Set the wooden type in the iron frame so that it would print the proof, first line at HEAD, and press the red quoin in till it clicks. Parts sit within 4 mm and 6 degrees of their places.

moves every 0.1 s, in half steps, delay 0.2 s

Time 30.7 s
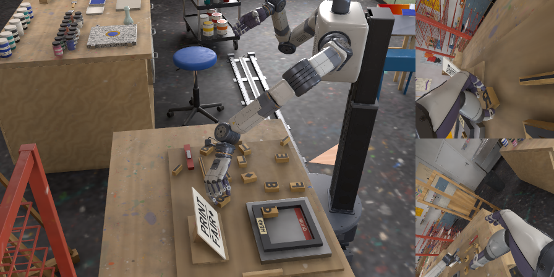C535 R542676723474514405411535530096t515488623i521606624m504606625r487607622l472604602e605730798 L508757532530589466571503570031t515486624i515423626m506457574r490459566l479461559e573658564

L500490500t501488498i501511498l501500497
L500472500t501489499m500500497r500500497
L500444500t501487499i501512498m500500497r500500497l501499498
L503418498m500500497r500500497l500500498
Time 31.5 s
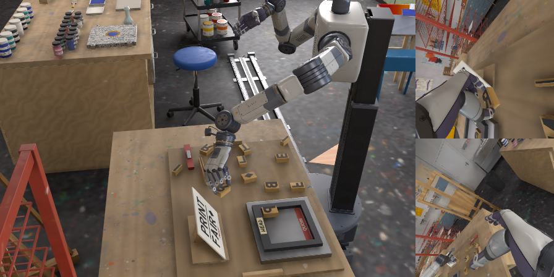C535 R542676723474514405411535530096t515488623i521606624m504606625r487607622l472604602e605730798 L508742532529589466571503570029t515485624i515425625m506457568r490460561l479460555e582654560

L529448482501514497500e553480486
L528454480499514498500e540448501
L536458475498518501500m500499498r499499499l500499499e546426509
L552466463500524500500e556418514
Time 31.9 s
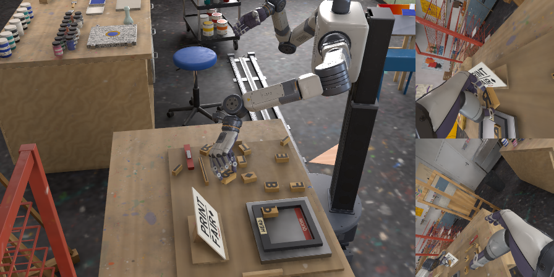C535 R542676723474514405411535530096t515488623i521606624m504606625r487607622l472604602e606730798 L513726529528589465576502564029t515485625i515425625m506457564r490459557l479459552e596653555

L567480453500530500500e567422517
L577496445500534500500m500499500r500499499l500500499e568432519
L581512445500538500500
L579526446502538499500
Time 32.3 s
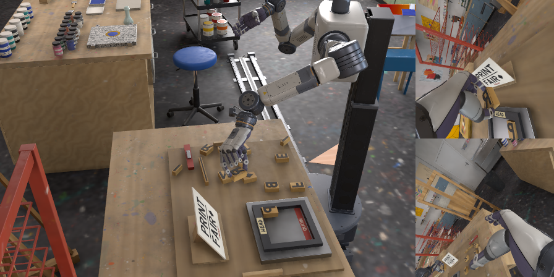C535 R542676723474514405411535530096t515488623i521606624m504606625r487607622l472604602e606730798 L522719522521589460586503551030t515485625i515425625m506456563r490458557l478458552e607638557

L576542448502536499500
L571558448500534500500
L564574455500532500500
L548586468500524500500
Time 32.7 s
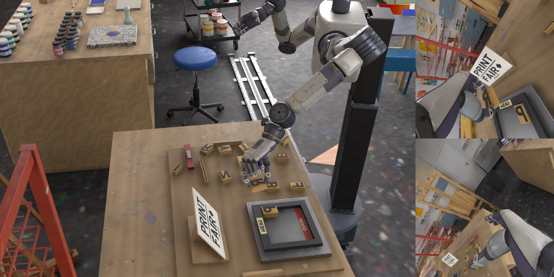C535 R542676723474514405411535530096t515488623i521606624m504606625r487607622l472604602e606730798 L537723511510589456596502528030t515485625i515425625m506455563r490457556l478458551e618630560

L531584478500514500500
L517572489500508500500
L508546495
L502522499
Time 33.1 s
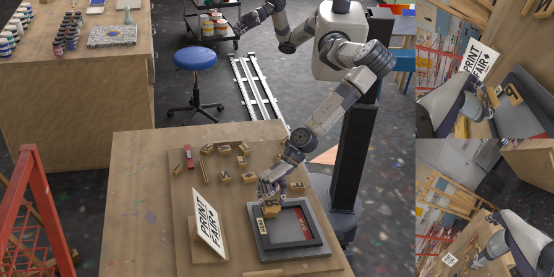C535 R542676723474514405411535530096t515488623i521606624m504606625r487607622l472604602e606730798 L547739504502589455599503511030t515485625i515425625m506455563r490457556l478458551e625642555

hold
hold
L500498500
hold
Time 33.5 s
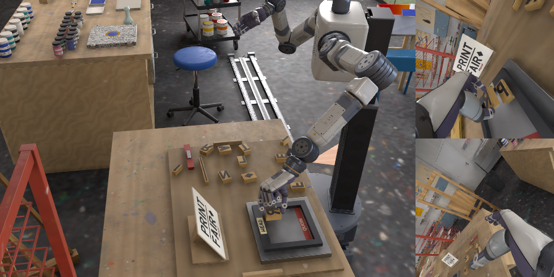C535 R542676723474514405411535530096t515488623i521606624m504606625r487607622l472604602e606730798 L548745503502589455600503509030t515485625i515425625m506455563r490457556l478458551e627648553

L501504502
L501508502
L501516502
L500518500
L500520500
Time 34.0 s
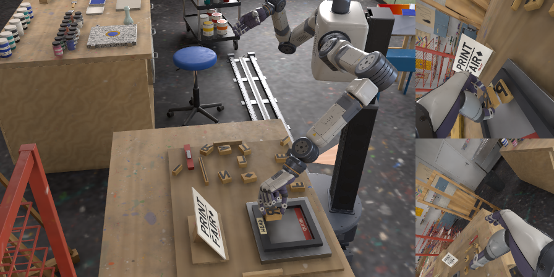C535 R542676723474514405411535530096t515488623i521606624m504606625r487607622l472604602e606730798 L548746504502589455600503509030t515485625i515425625m506455563r490457556l478458551e627648553

L500518500
L500516504498502501500
L500510504498500504500
L502508503499500506500
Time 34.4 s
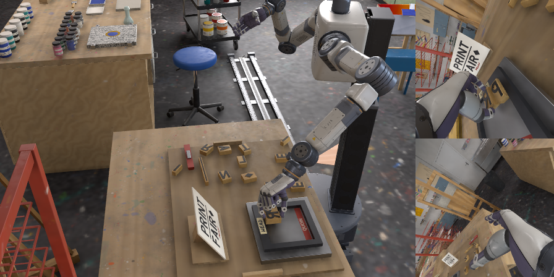C535 R542676723474514405411535530096t515488623i521606624m504606625r487607622l472604602e606730798 L548750504502589455600503509030t515485625i515425625m506455563r490457556l478458551e627652552

L502506503500500504500
hold
hold
hold
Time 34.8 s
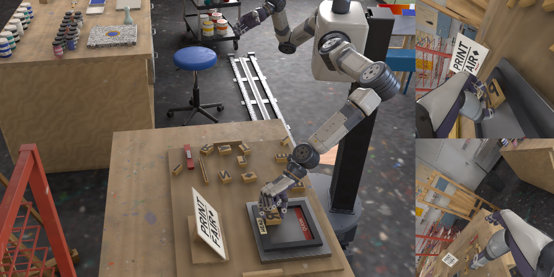C535 R542676723474514405411535530096t515488623i521606624m504606625r487607622l472604602e606730798 L549751504499589454599506509030t515485625i515425625m506455563r490457556l478458551e631656551

L500500500498500501500t500493499i500507499
L500498500t500499500i500501500
L500496500t500502500i500498500
L500490500t500503500i500496500
L498478501t500507500i500492500m500501502r500501501l500501501
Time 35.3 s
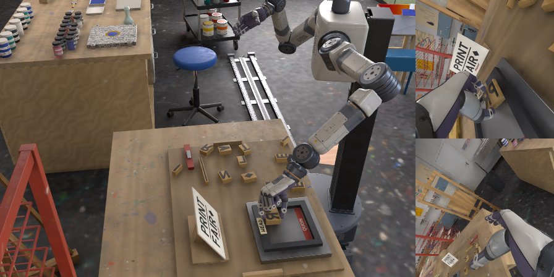C535 R542676723474514405411535530096t515488623i521606624m504606625r487607622l472604602e606730798 L549751505498589454599506509031t515485624i515424625m506455563r490457556l478458551e632657551

L493466507501498502500t500510500i500488500m500501505r500503503
L474458523502494503500m500502507r500502506l500501504
L454458543503488508500t500504500i500495500m500501507l501501503
L434468560502482511500m500500506r500500503l501501506
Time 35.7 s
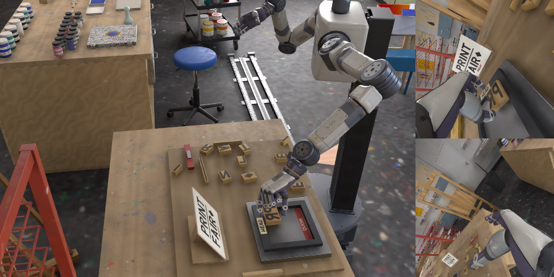C535 R542676723474514405411535530096t515488623i521606624m504606625r487607622l472604602e606730798 L548748505498589454599507509042t515492625i515415625m506456565r490459557l478459551e632654552

L420476569503480512500r500500502
L415486572506478513500r500500502l501500504
L416492574506476513500m500500501r500500502
L416496574506474510500r500500502l500500501
